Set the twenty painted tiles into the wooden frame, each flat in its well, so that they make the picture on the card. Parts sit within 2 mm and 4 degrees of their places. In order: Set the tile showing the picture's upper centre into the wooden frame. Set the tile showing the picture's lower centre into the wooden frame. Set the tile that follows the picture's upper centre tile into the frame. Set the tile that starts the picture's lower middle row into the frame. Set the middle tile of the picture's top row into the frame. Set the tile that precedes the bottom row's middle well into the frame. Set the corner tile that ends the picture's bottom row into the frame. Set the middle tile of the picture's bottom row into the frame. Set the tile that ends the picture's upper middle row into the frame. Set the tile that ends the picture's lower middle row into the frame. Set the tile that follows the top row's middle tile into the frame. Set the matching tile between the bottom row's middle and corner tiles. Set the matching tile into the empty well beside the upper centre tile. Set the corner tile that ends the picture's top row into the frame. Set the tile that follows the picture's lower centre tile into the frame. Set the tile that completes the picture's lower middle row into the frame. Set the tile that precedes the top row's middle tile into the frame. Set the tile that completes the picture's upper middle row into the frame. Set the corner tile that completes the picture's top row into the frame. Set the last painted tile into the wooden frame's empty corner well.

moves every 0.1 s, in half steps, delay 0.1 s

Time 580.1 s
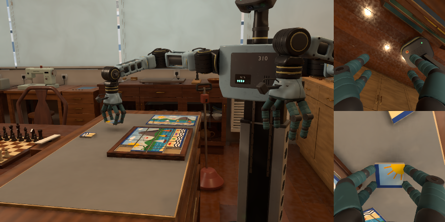C514 R437585570500600500426500567050t519467630i519534631m481534631r481467631e494516620 L576554423500600500465500594075t519546630i519454631m481454631r481546631e648518440

R532498402500600500500
R533498400500600500500
R533498400498600501500
R533498400498600501500
R534498402498602501500
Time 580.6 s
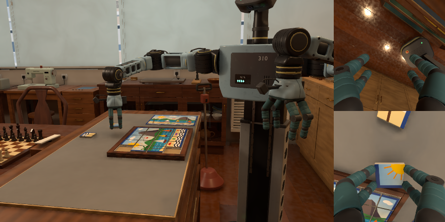C514 R443584549500600500489500599050t519467630i519534631m481534631r481467631e487518611 L575554423500600500465500594075t519546630i519454631m481454631r481546631e648518440

R534498402500602500500
R534498402500602500500
R533496400500600500500
R533498400498600501500e473510422
R533498400498600501500e476504419
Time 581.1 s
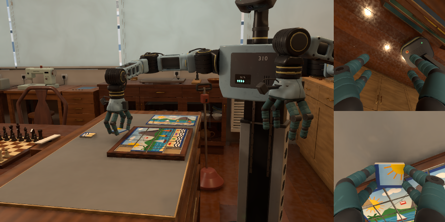C514 R450584527500600501561499580050t519467630i519534631m481534631r481467631e480521597 L575554423500600500465500594075t519546630i519454631m481454631r481546631e648518440

R531498400498602501500e481506415
R532498402500600500500
R531498405500598500500
R529500418500586500500
R524500435498570501500
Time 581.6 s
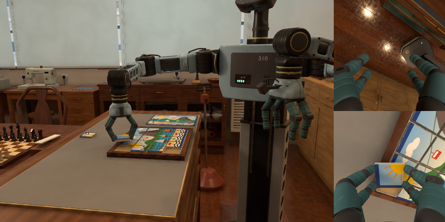C514 R456584505500600500599500517050t519467630i519534631m481534631r481467631e477523579 L576554423500600500465500594075t519546630i519454631m481454631r481546631e648518440

R519500456498548501500
R510498475498526501500
R505498490500512500500
hold
hold
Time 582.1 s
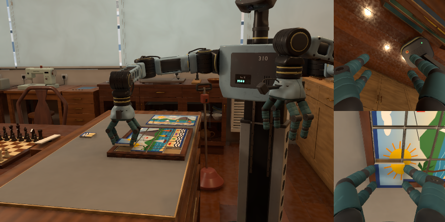C514 R460584496500600500598500483050t519467630i519534631m481534631r481467631e477524571 L576554423500600500465500594075t519546630i519454631m481454631r481546631e648518440

hold
R503504501499498503500
R501510502499496503500
R501516502
R498516501500496500500
R500514500
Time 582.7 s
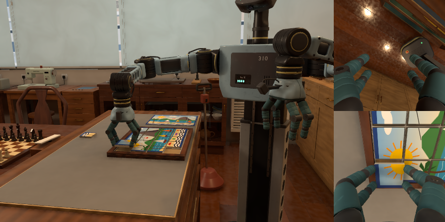C514 R459586496500600500599500483050t519467630i519534631m481534631r481467631e477524571 L576554423500600500465500594075t519546630i519454631m481454631r481546631e648518440

R500508500
R503504501
hold
hold
hold
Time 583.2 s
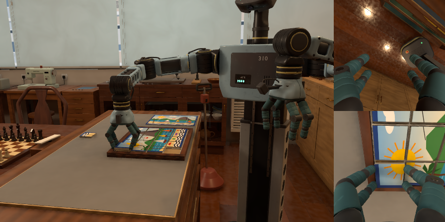C514 R459588495500600500599500484050t519467630i519534631m481533631r481467631e477525570 L576554423500600500465500594075t519546630i519454631m481454631r481546631e648518440

Rt500506499i500489498m500489498r500510498
Rt500501500i500501500m500501500r500501500
Rt500498500i500502500m500502500r500498500
Rt500497500i500503500m500503500r500497500
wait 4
R503494501t500490500i500509500m500509500r500490500
R501488504
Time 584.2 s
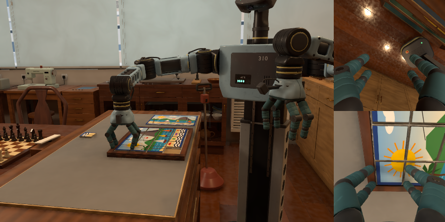C514 R459588495500600500599500484058t519464630i519537631m481537631r481463631e477525570 L576554423500600500465500594075t519546630i519454631m481454631r481546631e648518440

R493482511
R483476523t500497500
R463478545500502500500
R442480571
R422488593500504500500
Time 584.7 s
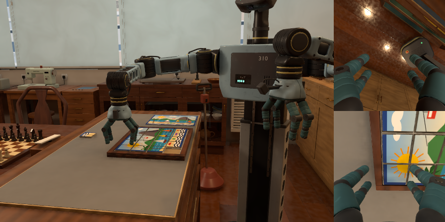C514 R455584500500600500599500484076t519454631i519546631m481545631r481454631e476524573 L576555423500600500465500594075t519546630i519454631m481454631r481546631e648518440

R410494607
R404498614500504500500
R403498616501504502500
R403500616501504502500
R403500616501504502500
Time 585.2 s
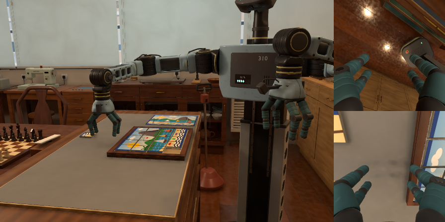C514 R434584523500600499598500482076t519454631i519546631m481545631r481454631e477523586 L576554423500600500465500594075t519546630i519454631m481454631r481546631e648518440

R405502611
R410506607501504502500
R427508589
R445508568
R467504539
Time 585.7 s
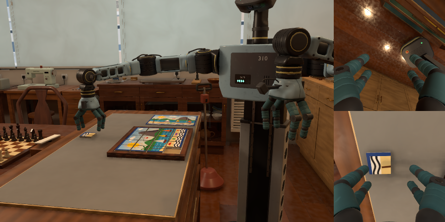C514 R415585546501600499598499479076t519454631i519546631m481545631r481454631e478523589 L575554423500600500465500594075t519546630i519454631m481454631r481546631e648518440

R484502520
hold
hold
hold
R504512499t500506500i500494500m500495500r500506500
R504524499
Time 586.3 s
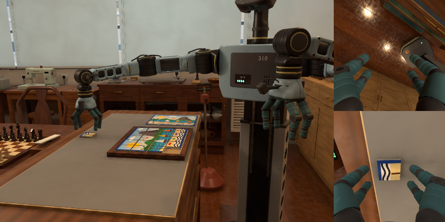C514 R411586549500600499598500479076t519454631i519546631m481545631r481454631e478523588 L576554423500600500465500594075t519546630i519454631m481454631r481546631e648518440

R503534497502500499500t500506500m500495500r500506500
R501534497t500506500i500495500m500495500r500506500
R502528499t500506500i500495500m500495500r500506500
R503520501t500506500i500495500m500495500r500505500
Rt500505500i500495500m500495500r500505500
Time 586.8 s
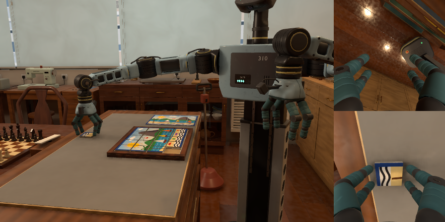C514 R411592549500600500598500479059t519463631i519539631m481539631r481462631e478525586 L575554423500600500465500594075t519546630i519454631m481454631r481546631e648518440

R504502501t500505500i500495500m500495500r500505500
Rt500499500i500499500m500495500r500505500
Rm500499500r500505500
Rt500504500i500494500m500495500
Rt500510499i500486498m500487498r500513498
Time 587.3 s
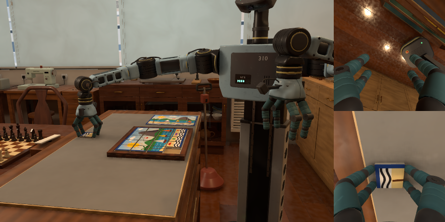C514 R411593549500600500598500479055t519465631i519536631m481536631r481466631e478526586 L576554423500600500465500594075t519546630i519454631m481454631r481546631e648518440

Rt500515498i500479496m500479496r500521496
Ri500478495m500478495r500521495
Rt500513497
R503500501500498500500
hold
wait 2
